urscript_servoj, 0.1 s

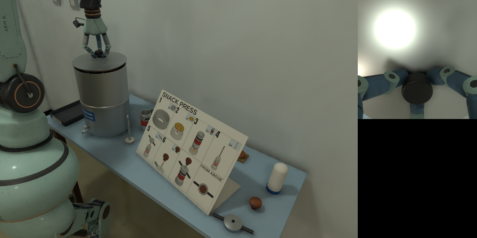R joints 13 -6 114 2 63 24, 343 -78 367, 1 -1 -100, 79 -61 1, 25, tips 0 -21 145, 18 11 145, -17 9 144. Torso joints 245. Base. Camera -567 -616 727, 81 16 -56, 22 -97 4
servoj([0.2283, -0.1108, 1.9915, 0.0338, 1.0937, 0.4139])
rq_move(210)
set_thumb([0.000, -0.021, 0.145])
set_index([0.018, 0.011, 0.145])
set_middle([-0.017, 0.009, 0.144])
set_torso([0.245])
set_base([0.000, 0.000, 0.0000])

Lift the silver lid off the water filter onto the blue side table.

servoj([0.2008, -0.0930, 1.8790, 0.0273, 1.1881, 0.4462])
rq_move(237)
set_thumb([0.000, 0.004, 0.131])
set_index([-0.013, -0.007, 0.122])
set_middle([0.013, -0.007, 0.123])
